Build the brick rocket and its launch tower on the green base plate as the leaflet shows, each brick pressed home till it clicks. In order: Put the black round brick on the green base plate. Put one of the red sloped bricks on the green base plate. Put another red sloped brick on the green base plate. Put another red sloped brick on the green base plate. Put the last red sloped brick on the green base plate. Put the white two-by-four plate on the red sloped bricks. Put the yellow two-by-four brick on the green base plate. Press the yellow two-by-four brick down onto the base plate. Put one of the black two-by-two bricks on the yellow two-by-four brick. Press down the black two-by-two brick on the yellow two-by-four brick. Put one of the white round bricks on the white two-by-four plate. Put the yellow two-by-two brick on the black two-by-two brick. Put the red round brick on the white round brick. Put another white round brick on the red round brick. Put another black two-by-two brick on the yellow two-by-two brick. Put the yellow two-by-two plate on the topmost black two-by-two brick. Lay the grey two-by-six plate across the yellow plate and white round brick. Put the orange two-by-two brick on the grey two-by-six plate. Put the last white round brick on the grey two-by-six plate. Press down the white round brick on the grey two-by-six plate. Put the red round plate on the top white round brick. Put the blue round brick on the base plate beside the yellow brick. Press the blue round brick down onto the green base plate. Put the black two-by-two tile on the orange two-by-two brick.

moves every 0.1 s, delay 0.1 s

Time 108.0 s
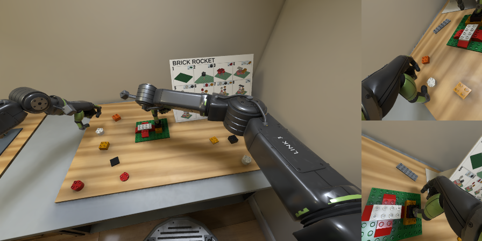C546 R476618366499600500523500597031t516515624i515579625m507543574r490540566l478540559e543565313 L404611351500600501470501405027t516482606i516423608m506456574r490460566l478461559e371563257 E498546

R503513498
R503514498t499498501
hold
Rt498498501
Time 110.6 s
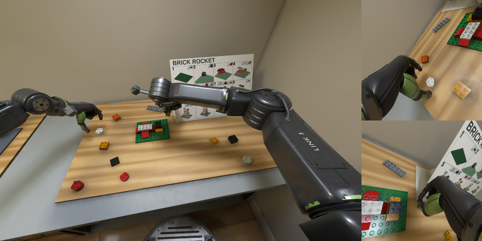C547 R488611363500600500524500597000t517541619i518552619m507543571r490540563l479540557e559561314 L404613351500600500470500405043t515494625i515415625m506456574r490460566l478461559e372564257 E498546

R551498489500501500500m500500501r500500501 L501504498t500500499i500502500
R551499490t500497500 L501504499t500496499i501508499m500500499r500500498l501500499
R551499490499501500500 L501504499t500501500i500502500m500500501r500499500l501500500
R550499490499501500500 L501504499t500493499i500506499m500500499r500500499l500500499
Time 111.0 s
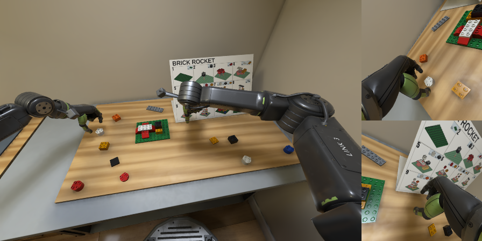C546 R513611358499600501525499597027t515518625i515576625m507543574r490540566l479540559e581562310 L404616351500600500470500405030t515486624i515424625m506456574r490460566l478461559e371564256 E498546

R551498490 L501504499t500499500i500496500m500500501r500500501l500500501
R551498490500501500500 L501503499
R551498490 L501501499i500496501
R551499490 L501501499
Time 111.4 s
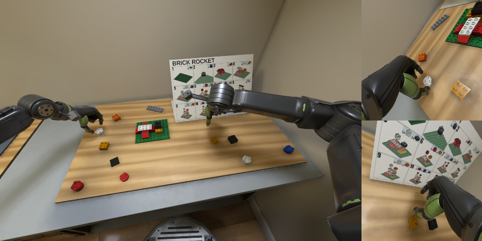C546 R532611355499600501526500596027t515517625i515576625m507543574r490540566l479540559e601561300 L404618350500600500470500405025t515482624i515426625m506456574r490460566l479461559e371565257 E498546

R551499490499501500500 L501501499
R551499490
R550498490500501500500
R550498490
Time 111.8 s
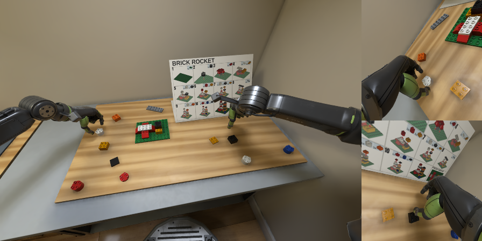C546 R558610350500600500528500596027t515517625i515576625m507543574r490540566l479540559e617560285 L404619350500600500470500405028t515483624i515423626m506456575r490460566l479461560e371565257 E498546

R550499490500501500500
R551499490
R551499490500501500500
R549498491
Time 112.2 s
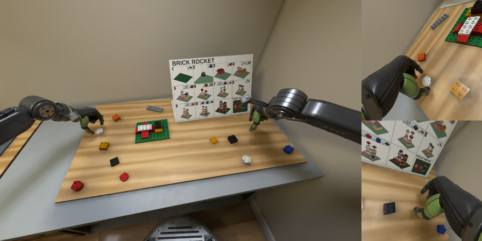C546 R580610346500600500529500596027t515517625i515576625m507543574r490540566l479540559e628559267 L404619351500600500470500405028t515483624i515423626m506456575r490460566l479461560e371565257 E498546

R546498491500501500500
R539499492
R529499494500501500500
R516498497
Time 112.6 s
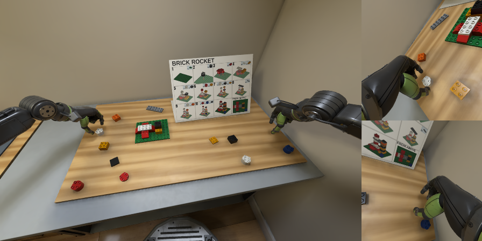C546 R598610343500600500530500595027t515517625i515576625m507543574r490540566l479540559e633558253 L404619351500600500470500405028t515483624i515423626m506456575r490460566l479461560e371565257 E498546

R506499499
hold
hold
hold
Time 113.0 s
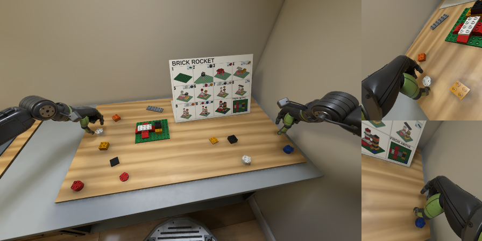C546 R604610342500600500531500595027t515517625i515576625m507543574r490540566l479540559e633558250 L404619351500600500470500405028t515483624i515423626m506456575r490460566l479461560e371565257 E498546

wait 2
R499498499
hold
R499499500
hold
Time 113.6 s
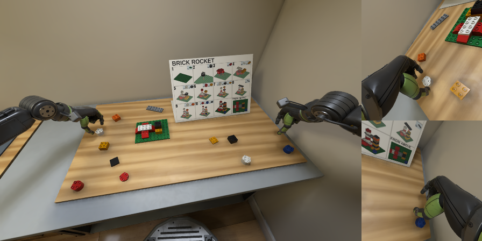C546 R604609342500600500531500595027t515517625i515576625m507543574r490540566l479540559e633558250 L404619351500600500470500405028t515483624i515423626m506456575r490460566l479461560e371565257 E498546

hold
L498507500
L497514501500501500500t500494500i500506499
L498517501t500489501i500506500
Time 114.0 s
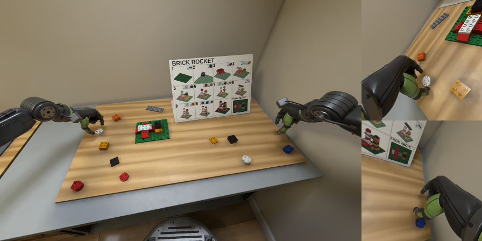C546 R604610342500600500531500595027t515517625i515576625m507543574r490540566l479540559e633558250 L404620351500600500470500405028t515483624i515423626m506456575r490460566l479461560e371566257 E498546

L499514501t500493500
L499508499t500496500i500504500
Lt500498500i500506500
L500499499t501490498i501510498m500500499r500500499l500500499
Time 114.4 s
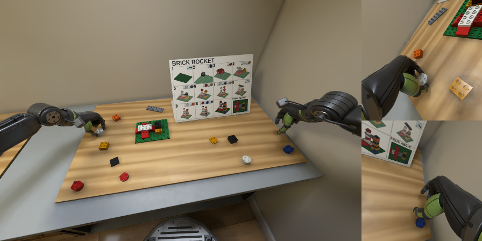C546 R604610342500600500531500595027t515517625i515576625m507543574r490540566l479540559e633558250 L403626351500600500469500405017t515475624i515430626m506456575r490460566l479461560e371568258 E498546

L501497499t502479494i503520494m500500497r500500497l500500497
L502490500500499500500t502474491i503524491l501500497
L505482500500498500500t502478493i503520494m500500497r500500497
L518478500500497500500i502520494m500500497r500500497l501499497
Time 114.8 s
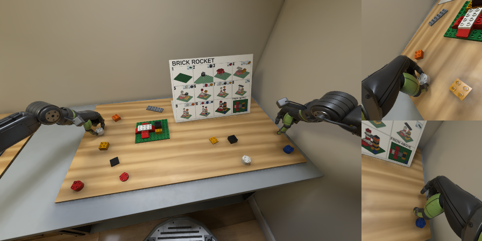C546 R604610342500600500531500595027t515517625i515576625m507543574r490540566l479540559e633558250 L404624351500600500470500405013t515473624i515432625m506456572r490460563l479461557e371567258 E498546

L532479501500496500500t502481494i503518494m500500497
L542484502500496500500t501482495i501517495m500500497r500500497e507496519
L547489502500495500500t501484496i502516496m500500497r500500497l500500498e509499522
L549492502500495500500t501485496i502515496m500500497l500500498e513505526
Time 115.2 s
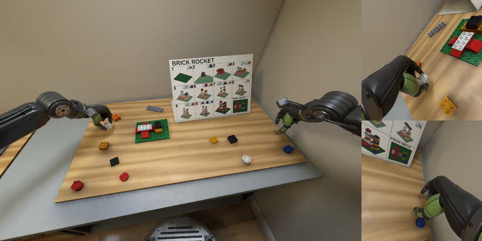C546 R604610342500600500531500595027t515517625i515576625m507543574r490540566l479540559e633558250 L418616352500600500476500403013t515472624i515432625m507456568r490460560l479460554e373565262 E498546

L550494502500495500500m500500497r500499497l500500498e516506529
L549495502500495500500t501486496i502514496m500500497l500499498e519504531
L548495502500495500500t501487497i502513497
L545497502500495500500m500499498r499499499
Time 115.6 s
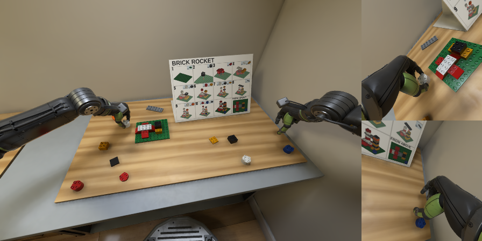C546 R604609342500600500531500595027t515517625i515576625m507543574r490540566l479540559e633558250 L440614353500600499483499401014t515473624i515432625m507456564r491459557l479459552e380567275 E498546

L541499502500496500500l500499499
L530502501500497500500
L518505500500498500500r500498499
L507504499t501488497i501512497
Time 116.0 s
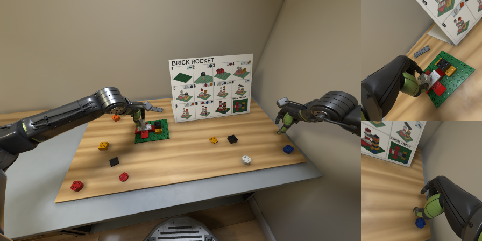C546 R604610342500600500531500595027t515517625i515576625m507543574r490540566l479540559e633558250 L456614354500600499489499401014t515473624i516431625m507455563r490458556l478458551e389570286 E498546

hold
L499499499
hold
L500500499
L500503498500500499500
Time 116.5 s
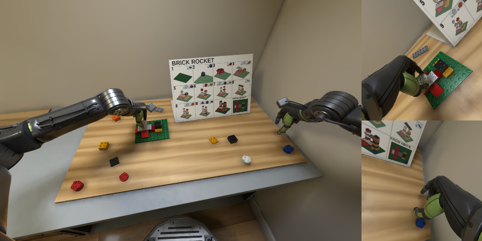C546 R604610342500600500531500595027t515517625i515576625m507543574r490540566l479540559e633558250 L457615354500600499489499401014t515473624i515431625m507455563r490457556l478458551e391571287 E498546

L500505498
L499504498
L499503499
L499502500
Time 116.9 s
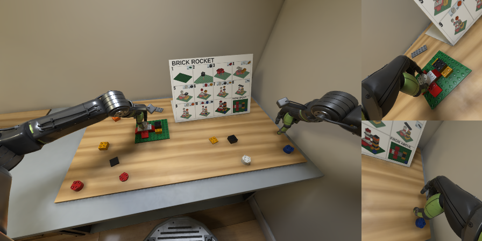C546 R604610342500600500531500595027t515517625i515576625m507543574r490540566l479540559e633558250 L458617354500600499489499401014t515473624i515431625m507455563r490457556l478458551e391572287 E498546

L499501500
L498501500
L498502500
hold
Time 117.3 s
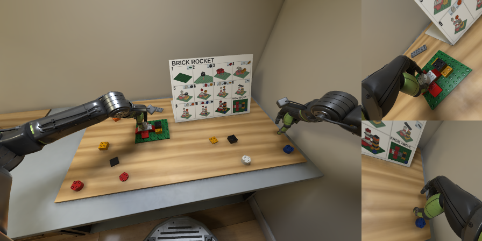C546 R604610342500600500531500595027t515517625i515576625m507543574r490540566l479540559e633558250 L458618354500600499489499401014t515473624i515432625m507455563r490457556l478458551e391572287 E498546

hold
L498505499t501483495i502516496l500500501
L498508498t502472490i504527491m500500501r500500501
L497511497t504464485i506534486
L497513496i507534485
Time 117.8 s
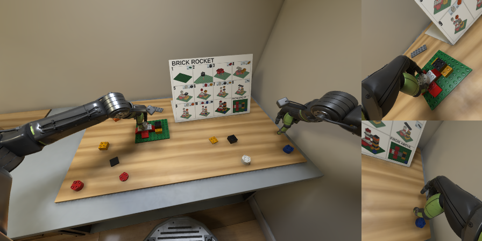C546 R604610342500600500531500595027t515517625i515576625m507543574r490540566l479540559e633558250 L457618355501600500489500401014t515472624i515432625m507455563r490457556l478458551e390573287 E498546

L497514496i507535485m500500499r500500499e498501498
L497517496
L497517496l500500499
hold
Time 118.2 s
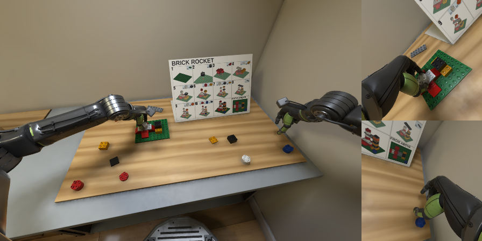C546 R604609342500600500531500595027t515517625i515576625m507543574r490540566l479540559e633558251 L457619355501600502489502401013t515471624i514432625m507455563r490457556l478458551e390572287 E498546

hold
L498509499t502482495i503519495
L499502501t500499500i500501500l500500501
L499501501498500500500t500502500i500498500
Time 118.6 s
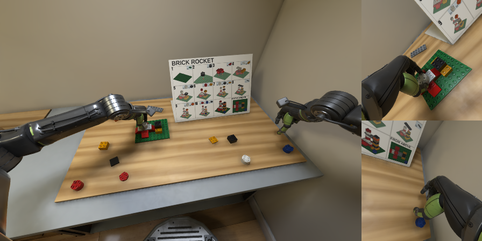C546 R604609342500600500531500595027t515517625i515576625m507543574r490540566l479540559e633558251 L457619355501600500489500401013t515472624i514431625m507455563r490457556l478458551e390572287 E498546

L499501501t500503500i500496500
L499500500t500509500i500491500m500501503r500501502l501501502
L499496499t500510500i500492500m500501506r500501504l501501502
L498485498t500508500i500497500m500500507r500503505l501502505
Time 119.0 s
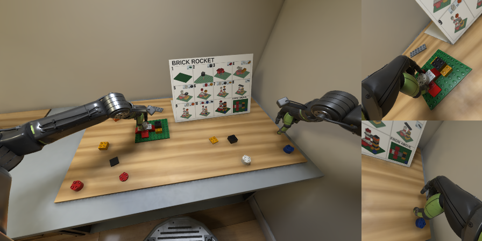C546 R604609342500600500531500595027t515517625i515576625m507543574r490540566l479540559e633558250 L458619354501600499489499401023t515478624i514425625m507456564r490458557l478459552e391572287 E498546

L495476496t500503500m500500506r500501506l500501504
L479479488500498500500i501502500m500500506l500500503
L462487479500496500500r500500504l500500502
L454495473500495500500t500499500
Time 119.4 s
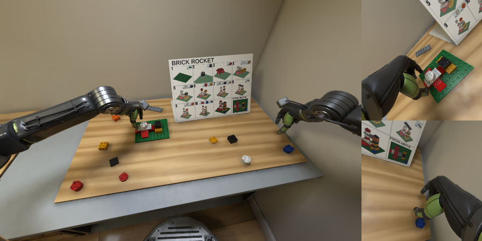C546 R604609342500600500531500595027t515517625i515576625m507543574r490540566l479540559e633558250 L454611352501600499491499400029t515483624i515423625m507456572r490459563l478460557e387569284 E498546

L453499473500496500500r500500502
L453501473500496500500l501500501
L453502473500495500500r500500501
L457506475500496500500
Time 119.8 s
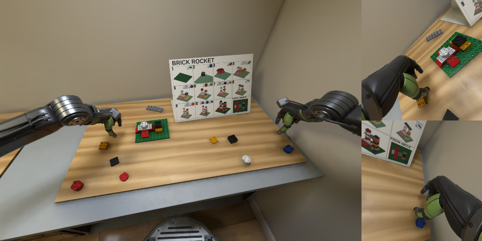C546 R604609342500600500531500595027t515517625i515576625m507543574r490540566l479540559e633558250 L431611339501600500499500400028t515483624i515424625m507456574r490459565l478460558e374566265 E498546

L462512478500496500500l500501501
L474516485500497500500
L487517493500498500500
L496511498
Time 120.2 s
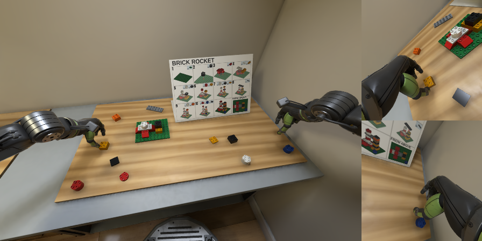C546 R604609342500600500531500595027t515517625i515576625m507543574r490540566l479540559e633558251 L417616332501600500504500400028t515483624i515424625m507456574r490460566l479461559e368563248 E498546

hold
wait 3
L499499500
hold
hold
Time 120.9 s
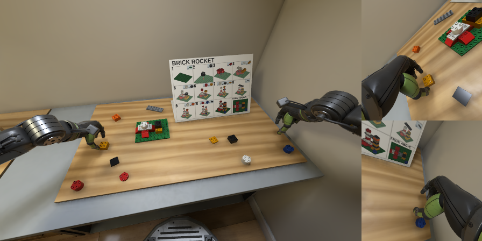C546 R604609342500600500531500595027t515517625i515576625m507543574r490540566l479540559e633558250 L416618331501600500504500400028t515483624i515424625m507456574r490460566l478461559e368563247 E498546

L500499500
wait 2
L499508501
L499516503500499501500t501495500i500505500
L500518502
L500516500t500496500
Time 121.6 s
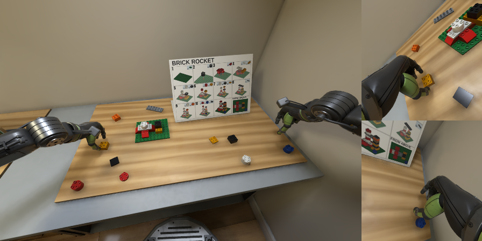C546 R604609342500600500531500595027t515517625i515576625m507543574r490540566l479540559e633558250 L416622332500600500505500400026t515482624i515425625m507456574r490460566l478461559e368564249 E498546

L499509499t500496500i500505500
L500502499
Lt500496500i500505500
L500498500t500496500i500505500
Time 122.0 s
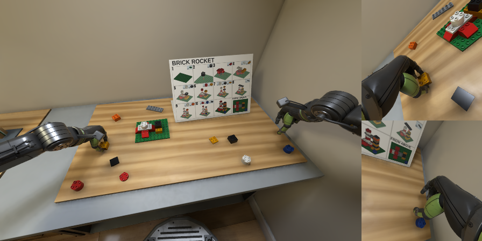C546 R604609342500600500531500595027t515517625i515576625m507543574r490540566l479540559e633558250 L416626332500600500505500400018t515477624i515431625m507456574r490460566l478461559e369565249 E498546

L501490501t500495499i500506499e500495502
L505482502500499500500t502481495i503519494m500500498r500500498l501500498
L516477506500498500500t503468488i505531487m500500497r500500497
L529476512500498500500t504465486i506533485m500500497l501499497
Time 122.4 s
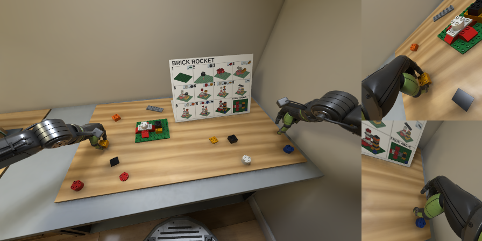C546 R604609342500600500531500595027t515517625i515576625m507543574r490540566l479540559e633558250 L417622333500600500506500400015t515475624i515433625m507456574r490460566l479461559e369564250 E498546

L538478517500498500500t504464486i505534484m500500497r500500497
L542484518500497500500t504465486m500500497r500500497l500500498
L543488518500497500500m500500497l500500498e524504547
L544489518500497500500m500500497r500500497l500500498
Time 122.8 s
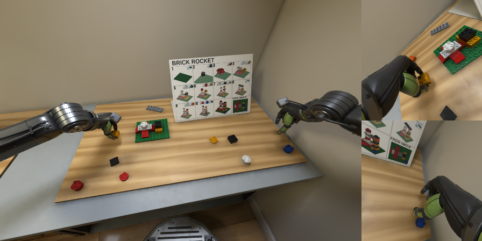C546 R604609342500600500531500595027t515517625i515576625m507543574r490540566l479540559e633558250 L432614339500600500509500400014t515474624i515434625m507456569r490460562l479460556e375567266 E498546

L544489519500497501500
L544489519m500500497r500500497l500499498
L544490519500498500500
L543491518501497500500m500500497r499499498l500499498
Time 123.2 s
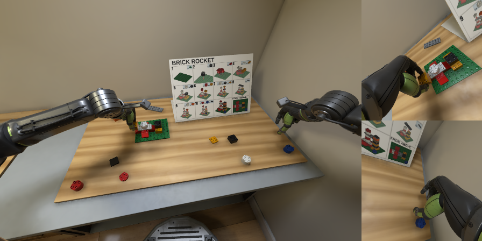C546 R604609342500600500531500595027t515517625i515576625m507543574r490540566l479540559e633558250 L452609348499600500513500401014t515474624i515434625m507456566r491460559l479460553e388568286 E498546

L542496517501497500500
L536503514e534499523
L524509509501498499500m500499499r500499499l500499499e522502513
L510512505
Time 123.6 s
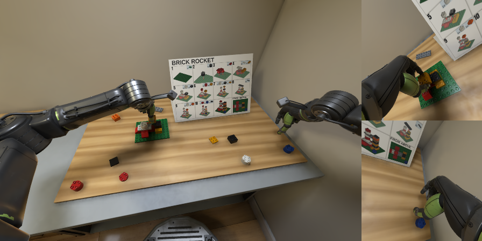C546 R604609342500600500531500595027t515517625i515576625m507543574r490540566l479540559e633558250 L470608355499600499517500401014t515474624i515434625m507456563r490459557l478459552e405568299 E498546

L502509501
L499502499500500500500r500498499
hold
hold
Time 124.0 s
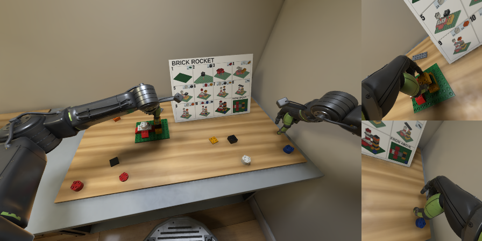C546 R604610342500600500531500595027t515517625i515576625m507543574r490540566l479540559e633558250 L473612357500600500519500402014t515474624i515434625m507455563r490458556l478458551e408570300 E498546

hold
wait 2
L498499498
hold
L499499499
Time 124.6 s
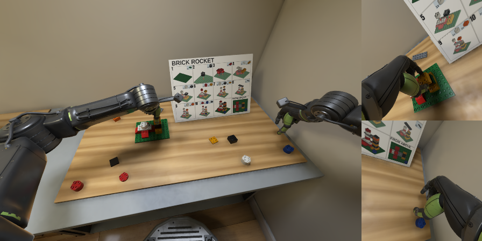C546 R604610342500600500531500595027t515517625i515576625m507543574r490540566l479540559e633558250 L473612357500600500519500402014t515474624i515434625m507455563r490457556l478458551e408570300 E498546

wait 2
L499503501
L499506502
L500506501
L500503500
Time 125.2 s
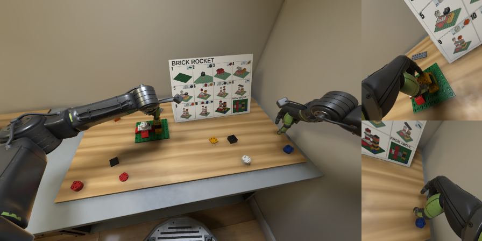C546 R604610342500600500531500595027t515517625i515576625m507543574r490540566l479540559e633558250 L473614357500600500519500402014t515474624i515434625m507455563r490457556l478458551e408571300 E498546

L499501499
L498501499
L498502500
hold
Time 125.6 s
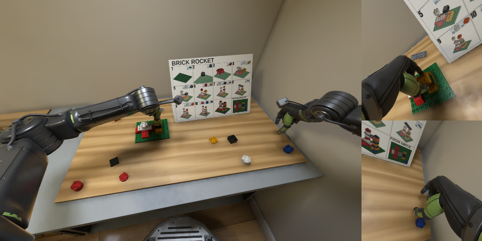C546 R604610342500600500531500595027t515517625i515576625m507543574r490540566l479540559e633558250 L473615358500600500519500402014t515474624i515434625m507455563r490457556l478458551e408572300 E498546

L498501500
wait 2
L498505499
L498508498
L498511497
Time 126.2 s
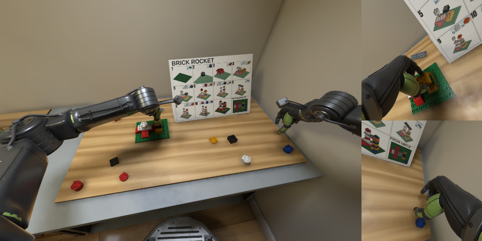C546 R604610342500600500531500595027t515517625i515576625m507543574r490540566l479540559e633558250 L473615358500600500518500402014t515474624i515434625m507455563r490457556l478458551e408572300 E498546

L498513497
L498514496
L498517495499500500500
L498517496
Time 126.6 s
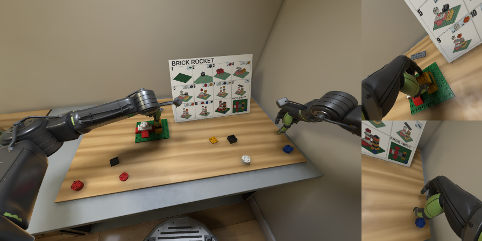C546 R604609342500600500531500595027t515517625i515576625m507543574r490540566l479540559e633558251 L473616358500600502519502402014t515473624i515433625m507455563r490457556l478458551e407573300 E498546

hold
hold
L498509499t502482495i503519494
L499502501t501500500i500501500
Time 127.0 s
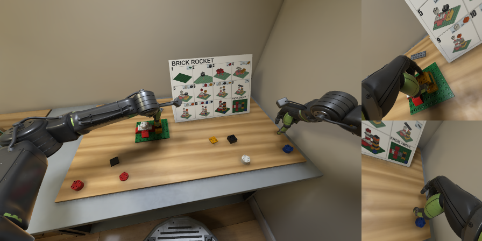C546 R604609342500600500531500595027t515517625i515576625m507543574r490540566l479540559e633558251 L473616358501600502518502402013t515472624i515433625m507455563r490457556l478458551e407574300 E498546

L499500501t500502500i500498500
L499500500t500503500i500496500
L499499500t500508500i500491500m500501503r500501502l500501501
L499496499t500509500i500491500m500501507r500504503l501503503
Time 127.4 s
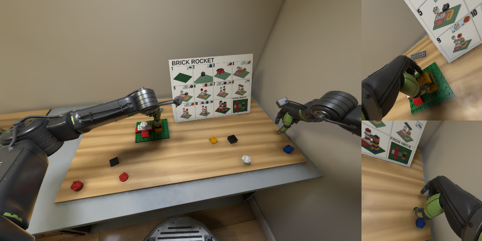C546 R604610342500600500531500595027t515517625i515576625m507543574r490540566l479540559e633558250 L473616358500600500518500402019t515476624i515430625m507455563r490457556l478458551e408573300 E498546

L499485498t500507500i500495500m500502507r500501505l500501504
L496477496500501500500t500502500m499500506r500501503l500501503
L484480483500505500500i500501500m499500505r500499505l500499504e479488490
L471487469500509500500r500501505l501501504e462491477
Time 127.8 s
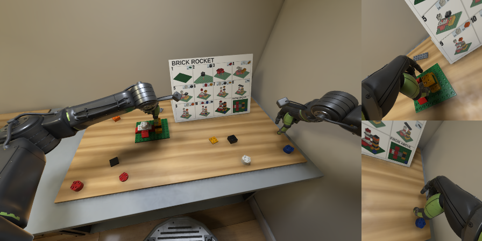C546 R604610342500600500531500595027t515517625i515576625m507543574r490540566l479540559e633558250 L472609356500600500517500401029t515484624i515423625m506457571r490459560l478460555e407571300 E498546

L464495462500511500500r500501505l501501504e456497467
L463499461499511499500m500500501r500500502e455498460
L463501460499511500500r500500501e457497455
L463502460499512500500e459494449
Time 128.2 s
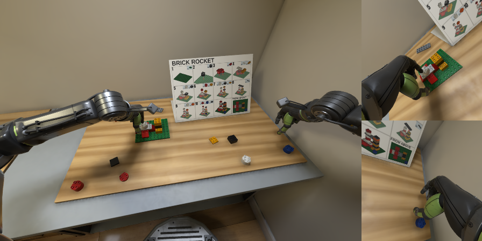C546 R604609342500600500531500595027t515517625i515576625m507543574r490540566l479540559e633558250 L459608343500600501503501400028t515483624i515423625m506457574r490460566l479461559e389568286 E498546

L464502461499512500500e462491444
L464502461500511499500e467488438
L463502460500511499500
L463502461499511500500
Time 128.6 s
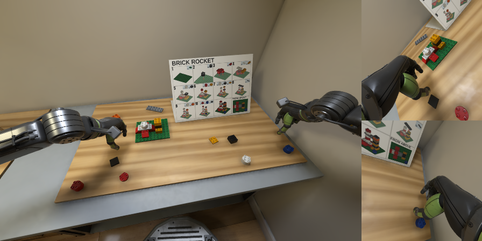C546 R604610342500600500531500595027t515517625i515576625m507543574r490540566l479540559e633558250 L441609323500600501483501401028t515483624i515423625m506457574r490460566l479461559e372564261 E498546

L463501462499511500500
L463501462499511500500
L463503461500512500500
L464505462500511499500e511477433
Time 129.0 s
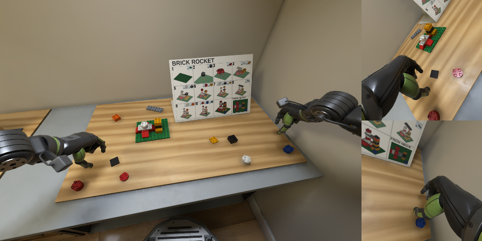C546 R604609342500600500531500595027t515517625i515576625m507543574r490540566l479540559e633558250 L426610308500600500468500405028t515483624i515423625m506457574r490460566l479461559e366555230 E498546

L465508465500511500500
L470512470500510500500
L480517480499508500500
L490517491499506500500
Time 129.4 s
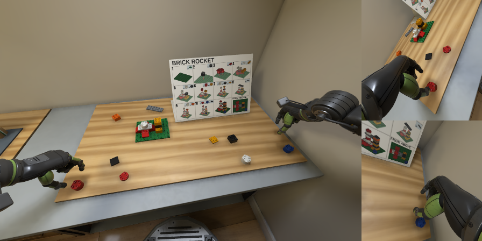C546 R604609342500600500531500595027t515517625i515576625m507543574r490540566l479540559e633558251 L410614292500600500452500412028t515483624i515423625m506457574r490460566l479461559e372545205 E498546

L496511498
hold
L500500500
hold
hold
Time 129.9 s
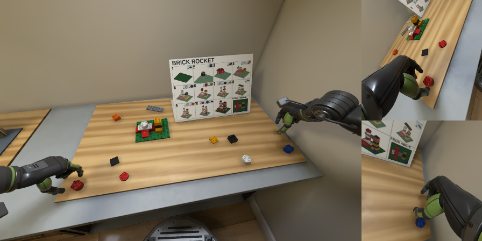C546 R604609342500600500531500595027t515517625i515576625m507543574r490540566l479540559e633558251 L409618290500600500449500414028t515483624i515423625m506457574r490460566l479461559e372545204 E498546

hold
L500500501
L501500502
hold
hold
